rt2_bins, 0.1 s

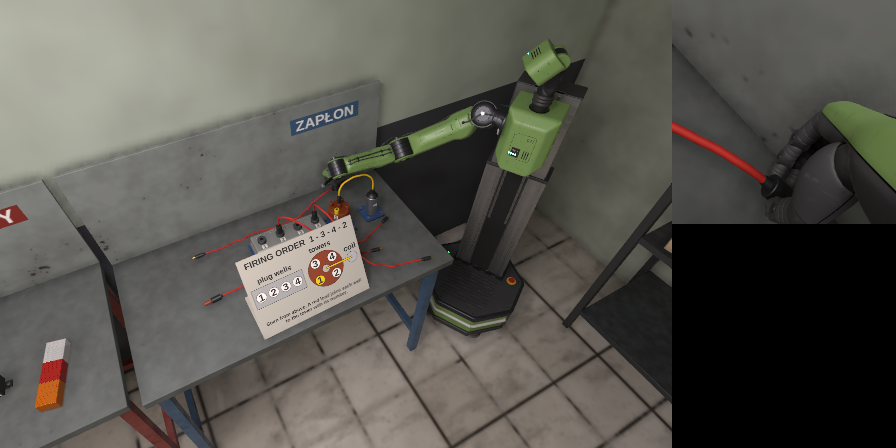R 387 -646 61, -24 16 -96, -45 -89 -3, 16, tips 15 32 124, 23 62 125, 6 64 125, -10 42 56. Base. Camera 1525 115 1348, -55 -37 -75, -54 84 -1

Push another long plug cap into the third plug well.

0 133 126 136 127 121 121 252 128 128 128 128 128 128 128 128 128 128 128 128 128 128 128
